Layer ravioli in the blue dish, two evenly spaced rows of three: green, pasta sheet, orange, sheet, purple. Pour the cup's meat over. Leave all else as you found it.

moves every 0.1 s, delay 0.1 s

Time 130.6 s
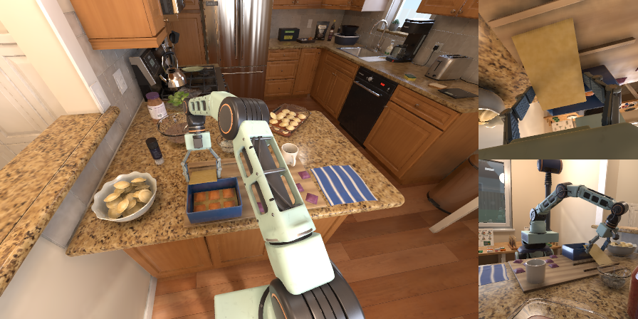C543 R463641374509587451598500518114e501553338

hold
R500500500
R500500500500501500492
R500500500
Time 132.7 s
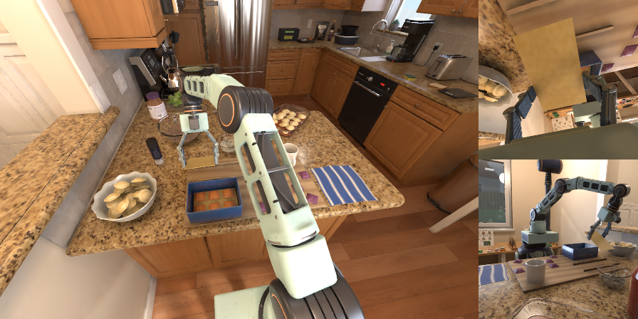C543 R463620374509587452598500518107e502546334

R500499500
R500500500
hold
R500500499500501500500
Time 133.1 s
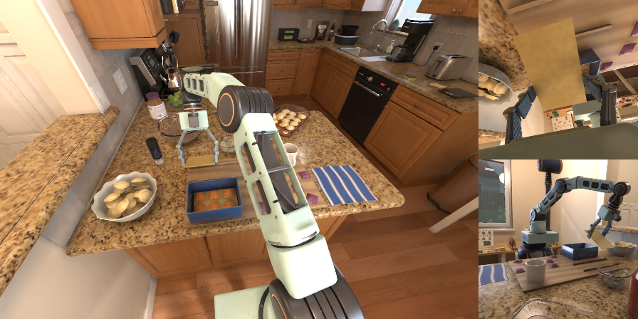C543 R462618374509587452598500518107e501546334

R501500497500505500500
R503500495499509500500
R504500493499513501500
R504500491499516501500
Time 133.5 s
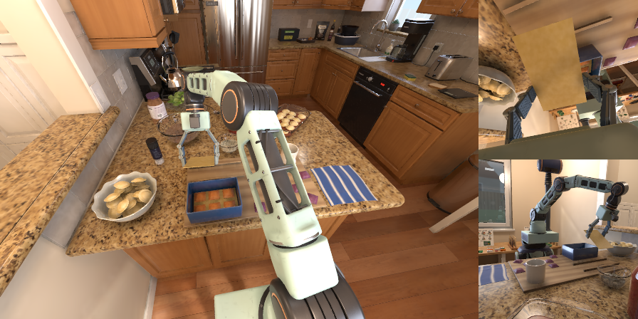C543 R463618372504587450600500508107e503544333

R504500490499518501500
R504500491499519501500
R504500491499518501500
R504500491498518501500e518484490
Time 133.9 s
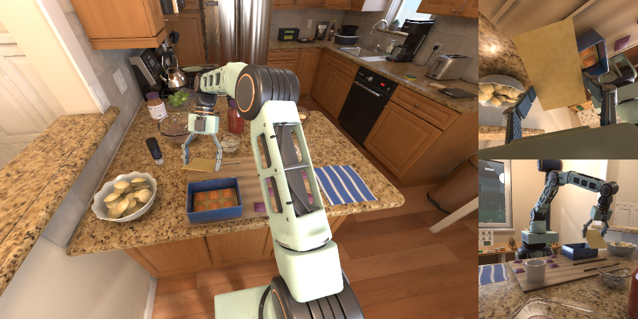C543 R465619368489586450598502481107e511536329

R504500491498518501500e518484489
R504499492499518501500
R503499491499518500500
R504500491499518500500
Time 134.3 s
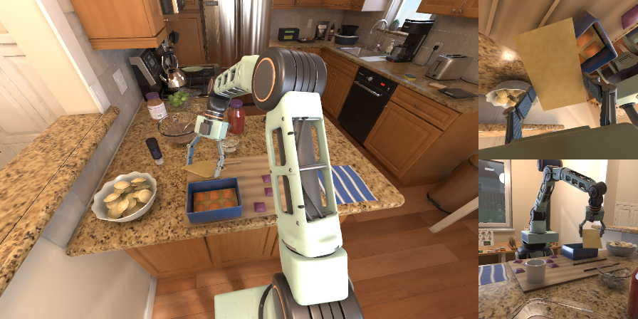C543 R466619364474585454589503455107e518528324

R504501491499518501500
R505500491498519501500
R505500491498519501500
R504500492499518501500
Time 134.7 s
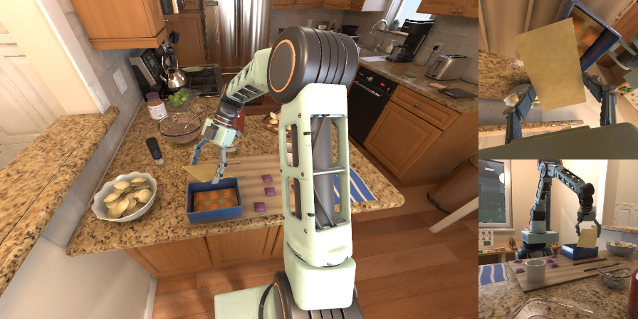C543 R468619360461583461573502432107e523521316

R504500491499517501500
R504500491499518500500
R505500491498518500500
R505500491498518501500
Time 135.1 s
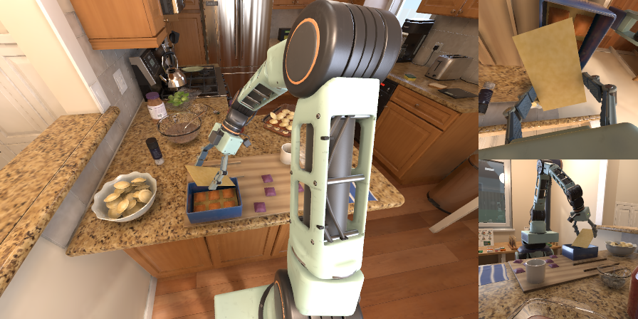C543 R470620356451582472552502414107e526515307

R505500491499517501500
R504500491499517500500
R503500492499515500500
R504500493499513500500
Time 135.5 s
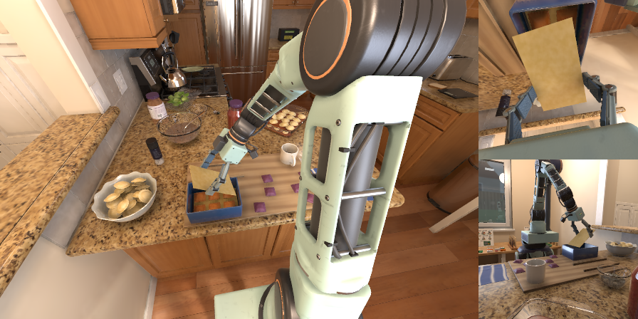C543 R472620352444581485528501404107e527510297

R503500495499509500500
R502500497499506500500
hold
R500500500
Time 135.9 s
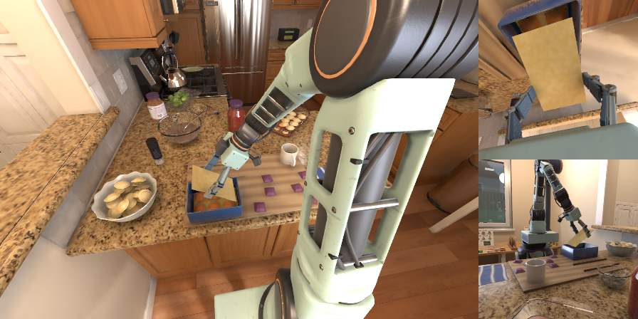C543 R473620350442581491515500401107e528507291

hold
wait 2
R500506500
R501513500
R501517500500501501500
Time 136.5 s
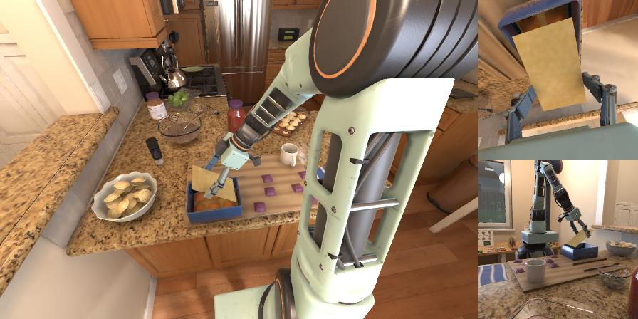C543 R473621350442581491515500401107e528508292

R501517500
R500516500
R500514500
R500512500
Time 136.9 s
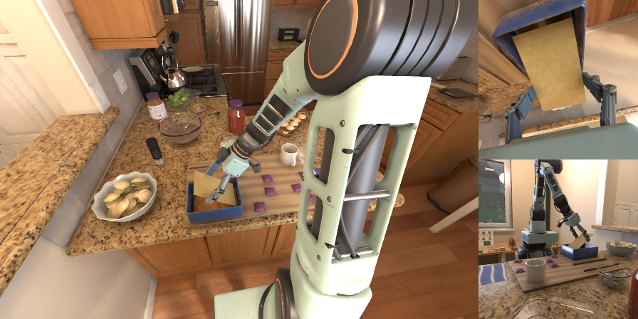C543 R473628350441580491515500401107e528510297

R501510500
R501509500
R500507500
R500505500500500499500
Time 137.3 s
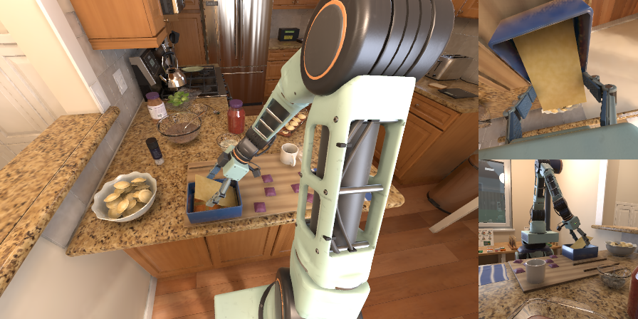C543 R473633350441580491515500401107e529511300

R500504500500500499507
hold
hold
hold
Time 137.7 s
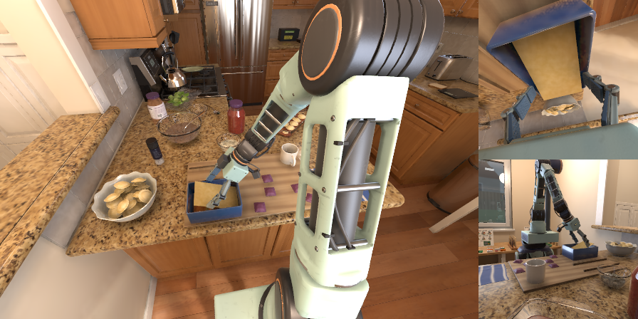C543 R473635350442581491515500401114e529512301

hold
hold
R507492500
R515484501500500499500
R526480501501501495500
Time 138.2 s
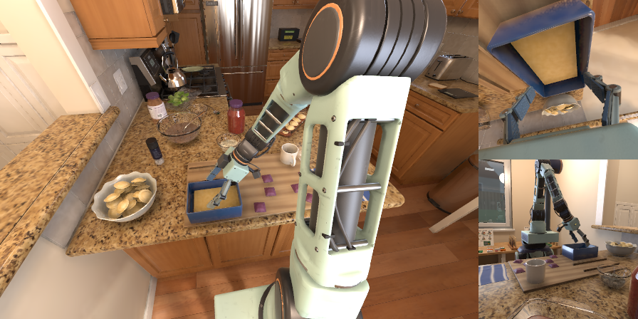C543 R474633350442581491515500401114e529511300

R535482500501501491500
R539490497501501487500
R539499495501502484500
R538503494501502482500
